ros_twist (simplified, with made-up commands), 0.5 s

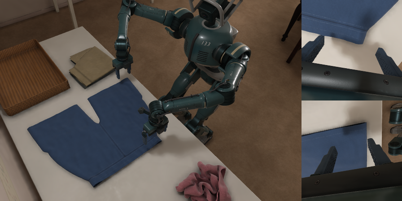R 477 -208 864, 1 0 -100, -100 -1 -1, 65. L 594 228 856, 0 0 -100, -100 0 0, 110. Base. Camera 1025 701 1886, -41 -49 -77, -78 62 2

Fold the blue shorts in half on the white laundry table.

right_twist: {linear: {x: 0.001, y: -0.002, z: -0.012}, angular: {x: 0.00, y: 0.00, z: -0.02}}
right_gripper: {position: 0.065}
left_twist: {linear: {x: 0.001, y: -0.001, z: -0.009}, angular: {x: 0.00, y: 0.00, z: 0.00}}
left_gripper: {position: 0.070}
cmd_vel: {linear: {x: 0.000, y: 0.000}, angular: {z: 0.000}}
